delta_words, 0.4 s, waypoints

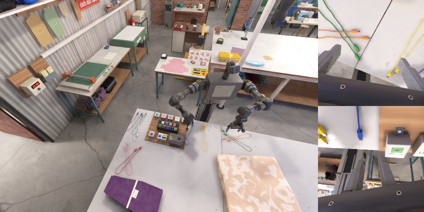R 350 1379 951, 28 81 52, -96 24 14, 27. L 740 1242 748, 0 100 0, -100 0 0, 110. Base. Camera 2391, -1 75 66, 100 1 0

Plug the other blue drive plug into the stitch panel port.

R right 59 down 66 away 7 tipaway 21 ccw 1 tipleft 10 L right 1 tipaway 0 B500500500
